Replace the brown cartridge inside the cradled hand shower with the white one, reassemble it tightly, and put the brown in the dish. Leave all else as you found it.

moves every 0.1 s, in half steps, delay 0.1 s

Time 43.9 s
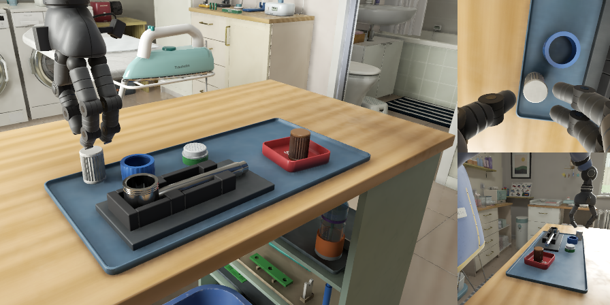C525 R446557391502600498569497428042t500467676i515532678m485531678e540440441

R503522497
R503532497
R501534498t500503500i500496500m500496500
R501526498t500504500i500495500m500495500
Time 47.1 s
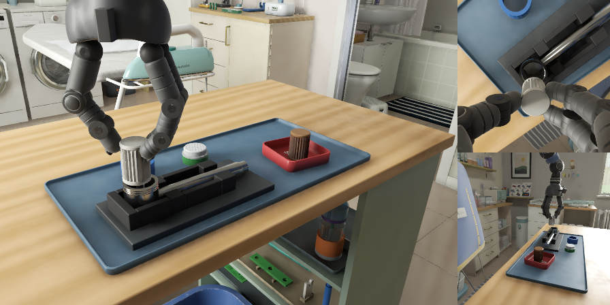C525 R471548360502600500600498495024t500475676i515522678m485523678e548424431

R500512523
R501510512
R500508502
R501508498
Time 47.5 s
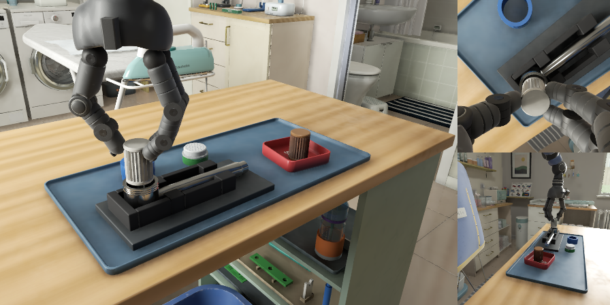C525 R471550364502600500600498495024t500475676i515522678m485523678e548426433

R501512498
R501518498e492508500
R500526498
R499530496
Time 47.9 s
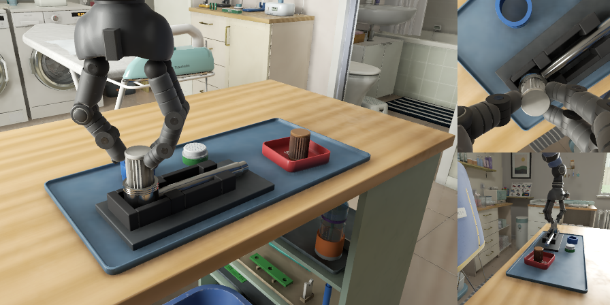C525 R471554364502600500600498495024t500476676i515523678m485523678e547427433

R501530498
R501524498i500482493
R501514498
hold
